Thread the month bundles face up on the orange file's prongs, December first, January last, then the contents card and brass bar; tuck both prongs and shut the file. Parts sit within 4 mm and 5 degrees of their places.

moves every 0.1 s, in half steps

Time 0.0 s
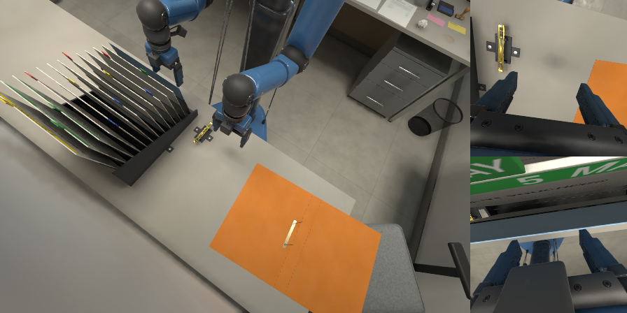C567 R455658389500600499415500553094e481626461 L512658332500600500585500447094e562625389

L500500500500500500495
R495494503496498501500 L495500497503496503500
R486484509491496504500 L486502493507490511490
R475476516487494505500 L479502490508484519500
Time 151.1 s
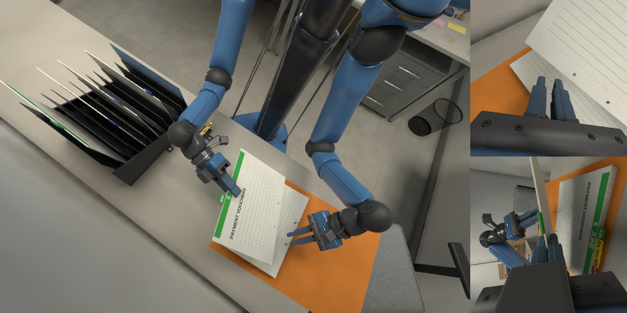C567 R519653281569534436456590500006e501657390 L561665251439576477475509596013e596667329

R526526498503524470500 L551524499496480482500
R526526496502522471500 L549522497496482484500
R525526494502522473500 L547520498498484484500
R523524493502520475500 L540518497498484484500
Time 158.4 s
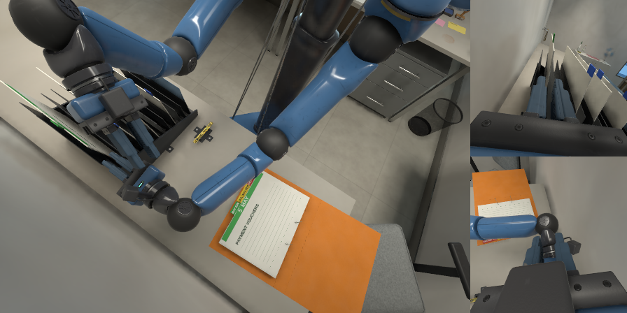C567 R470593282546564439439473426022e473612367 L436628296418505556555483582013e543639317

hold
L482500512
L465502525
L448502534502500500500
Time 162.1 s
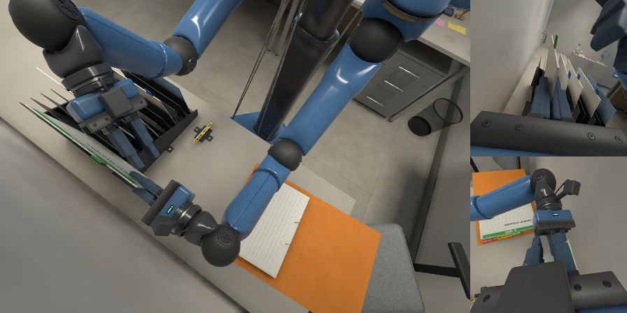C567 R470593282547564439439473426022e473612367 L459612279418505556555483582006e552637306

R503496497502498500500 L593498442
R505496493506498499500 L593498442
R503504487510498500500 L591498442
R500514484515498501500 L586504445
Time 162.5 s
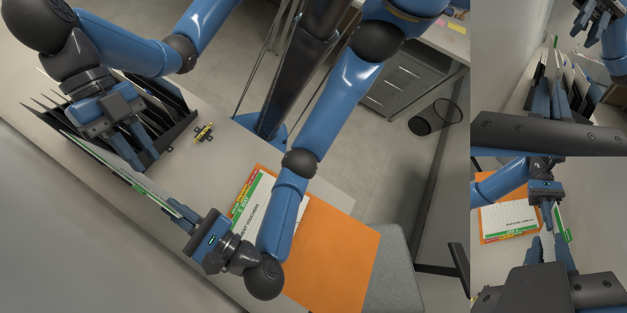C567 R470593281548566442439477424022e473608365 L479613266418505556555483582006e562636300

R494532481519496504500 L564534457493498497500
R483552479524496507500 L541566472487496495500
R478574485528494508500 L523580493483498496500
R476588493533494509500 L510578508481500496500
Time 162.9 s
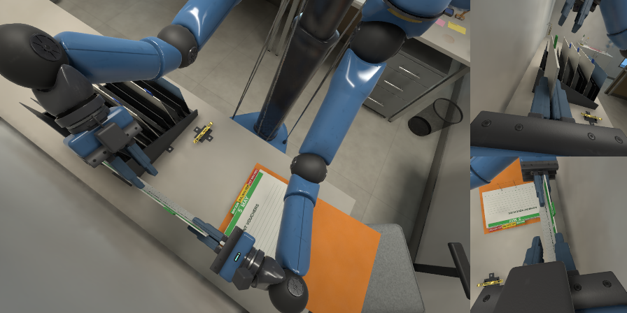C567 R468604276547577457443489418022e474599362 L490625259417512554553489584006e568638298

R479592505531494511500 L502564516483500498500
R484580512527494512500 L498544517486500501500
R492548510516498509500 L498522511
R499514504505500503500
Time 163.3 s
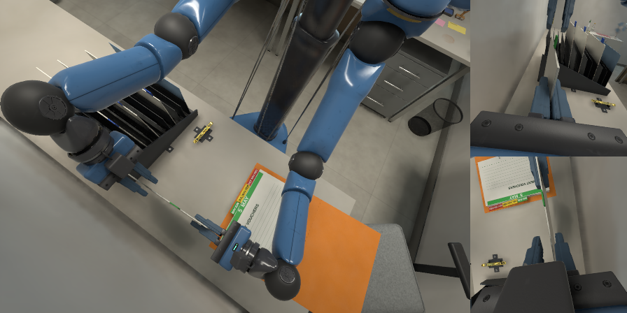C567 R464620278543587475447502415022e475591360 L490635262417518553553497585006e569643302

hold
hold
L500498502
hold
R504506499502500502500
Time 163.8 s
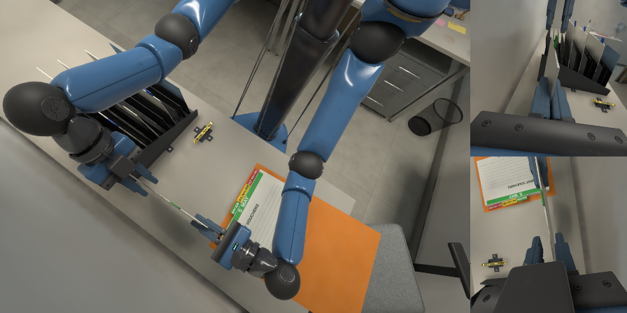C567 R464621278543587475446502416022e475592360 L490635262417518553553497585006e569643302

R511518493505498505500
R518534490503498505500
R526550486
R526552486
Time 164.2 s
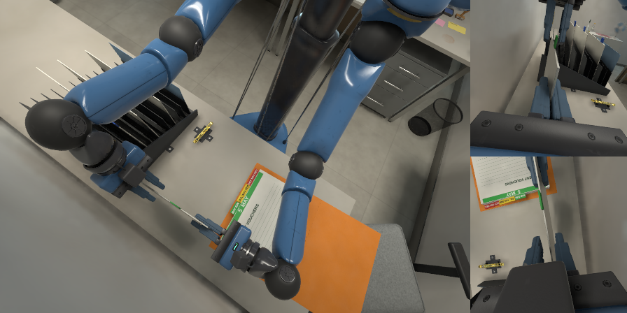C567 R468628275541588478447503415022e478593359 L490635262417518553553497585006e569643302

R521538491
R511524495
hold
hold
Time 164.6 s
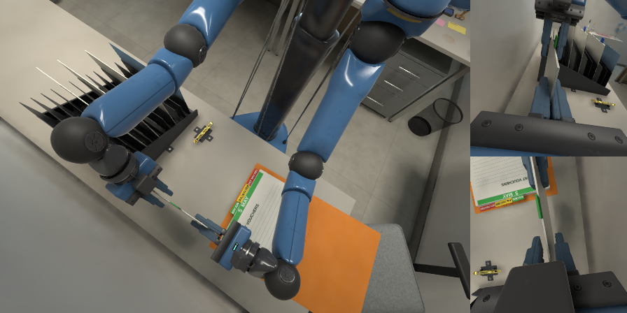C567 R470634274541588478447503415022e480596358 L490635262417518553553497585006e569643302

R500498502500500500478
hold
hold
hold
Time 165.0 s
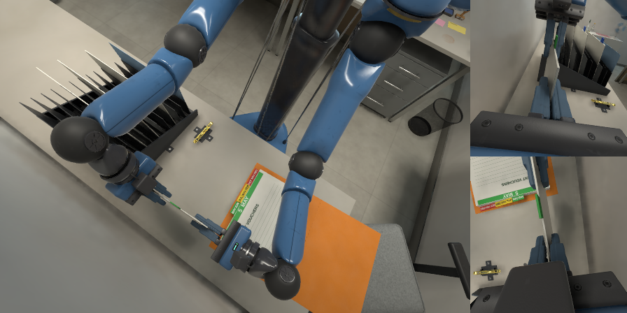C567 R470634274541588478447503415007e480596358 L490635262417518553553497585006e569643302

hold
hold
L500498500498500500514
hold
hold
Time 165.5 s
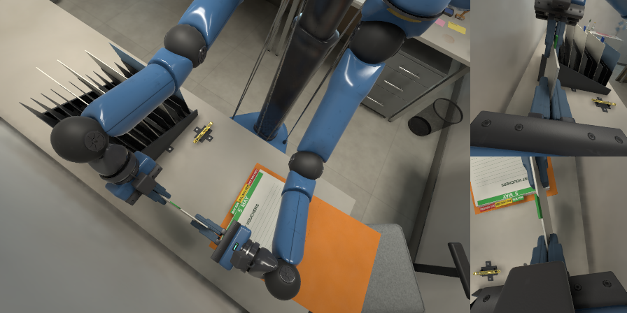C567 R470634274541588477447503415006e480596359 L490635262417519553553498585006e569643302

hold
hold
hold
L504498499
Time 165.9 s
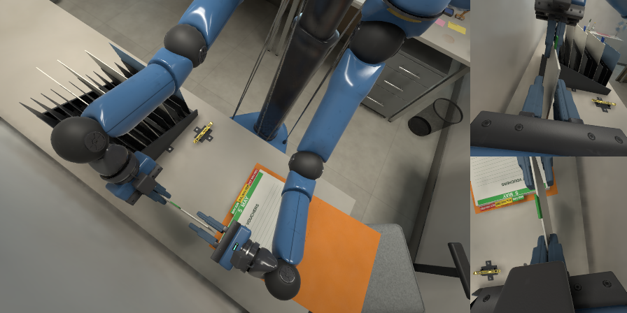C567 R471634274541588478447503415006e480596358 L490635262417519553553498585020e569643302

R500496500 L518496490
R500492500 L538492479
R498486500 L558486466
R500480502500502500500 L569486460
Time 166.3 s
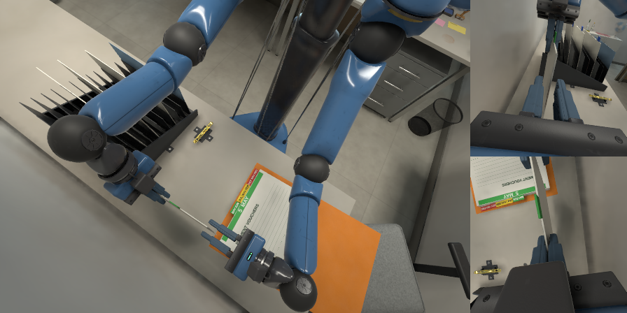C567 R470633274541588477447503415006e480595358 L499633256417518553553498585020e572641299

R512484506503508495500 L570492464499498496500
R524492507506516488500 L564500473499494494500
R533500509508522482500 L556506483498488490500
R542506511509526477500 L551514488497486488497
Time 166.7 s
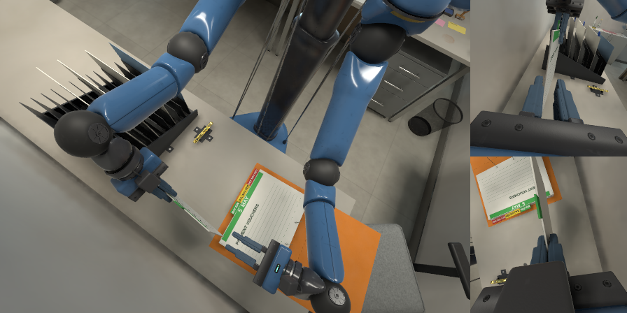C567 R476631275546585475437512424006e481601359 L512634250415524547547496588020e579641297

R548510512509528477500 L548520493495484487500
R554514512511528477500 L545522498494484485500
R556516514511526477500 L543526500496482484496
R556518514511526477500 L542528503496480484496
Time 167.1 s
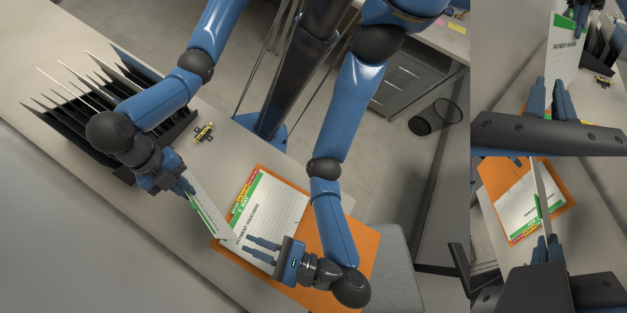C567 R488635277555578471426530440006e484616362 L522639249413535534535495594013e585647301

R556520514513526475500 L540530505494480483500
R556520514513526475500 L541530507494480483500
R553520515511526475500 L541532507494480483500
R551520515510526473500 L540534505494480483500
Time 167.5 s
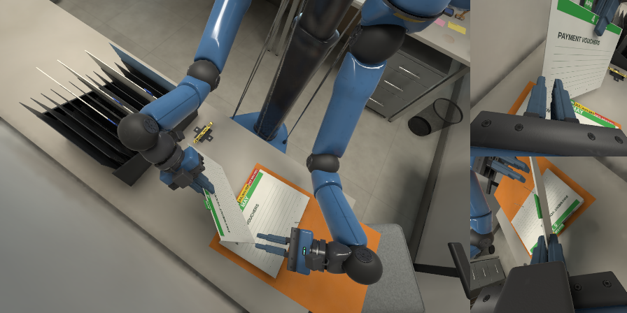C567 R500640280563570465423549459006e489630368 L531646250414548518519496598013e589654309

R546522514510524473500 L542534505494478483500
R542524513510524473500 L545532506496478482500
R538524512508524472500 L546532506496478482500
R533524509508524472500 L546532506494478483500
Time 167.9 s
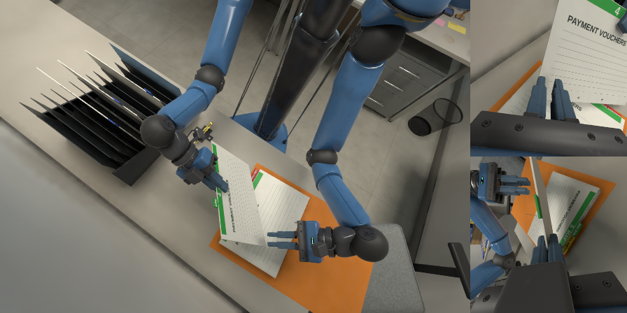C567 R509645283569558457429567477006e494642375 L541654251419559502501499600013e593660317

R532524505506524472500 L548532505494480483500
R531524503503524470500 L550532503494480483500
R529526500503524470500 L550530503496480482500
R524524497504524472500 L552528502496480481500
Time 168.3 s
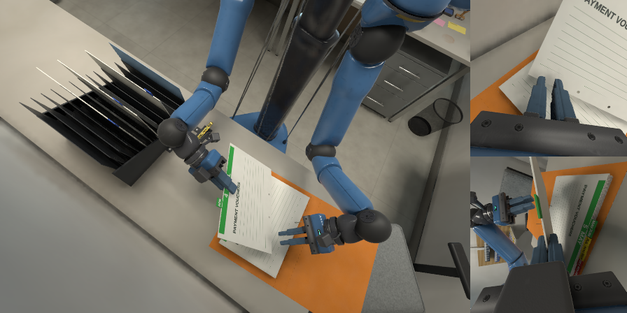C567 R515651283571544445443581491006e498652384 L552661251429569487486504599013e595665325

R523524495504524472500 L554528502496478481500
R523522493502526471500 L554528502496480482500
R522522491502526471500 L551524501496480482500
R521520491503524470500 L551522499496480482500
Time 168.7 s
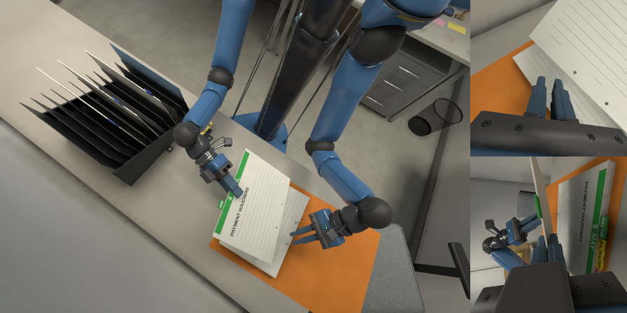C567 R520656280567530432461592502006e503659393 L564667251442577474471510595013e597667331

R520520489503522470500 L549522497496482482500
R520520489502520473500 L546522496496484482500
R520522489502518475500 L542520495496484484500
R520522489501514477500 L536516496497486486500
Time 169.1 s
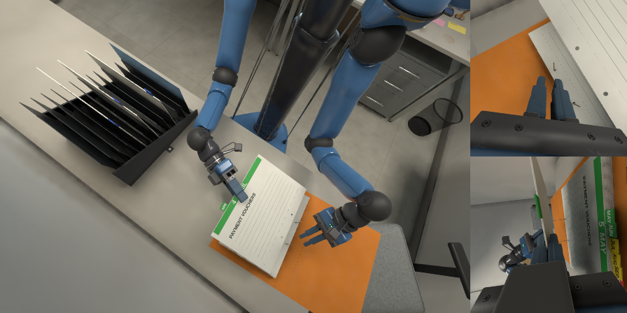C567 R525661278561518423481598509006e508664399 L574671250455582465461517591013e597669335

R522522487498508484500 L530512495497488488500
R522522489496502491500 L521508495498492492500
R513514493 L512504497499496496500
hold
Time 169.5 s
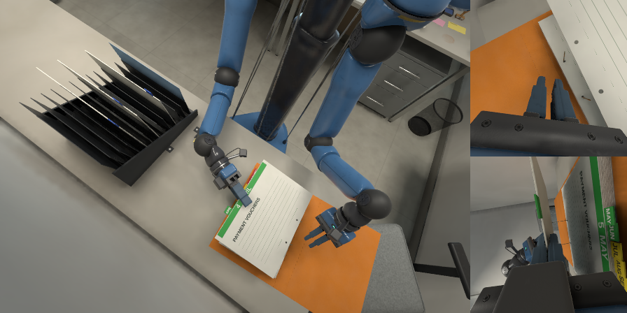C567 R528665275560513421487599507006e509664400 L578673249461584462457520588013e597670337

hold
R500498502
R500498502500500498500
hold
R507498496500498498500
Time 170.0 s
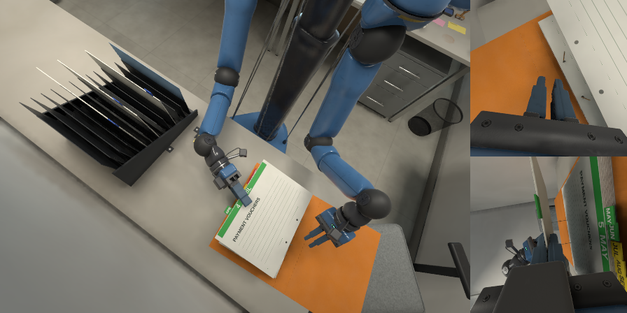C567 R528665276561513422488599507006e509664400 L578673249461584462458520588013e597670337

R518496490499494496500
R522496487499494496500
R516500490
R511504495
